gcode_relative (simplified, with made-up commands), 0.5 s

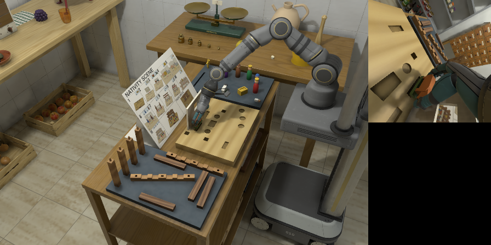R 518 291 83, 28 1 -96, 0 100 1, 66, tips 13 -1 105, 17 78 105, 3 79 105. Base. Camera 35 1281 1052, 37 -65 -67, -89 -45 -5

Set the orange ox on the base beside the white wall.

G91 G1 X0.6 Y2.3 Z-9.0 A-0.3 B-0.4 C0.0 S51.8
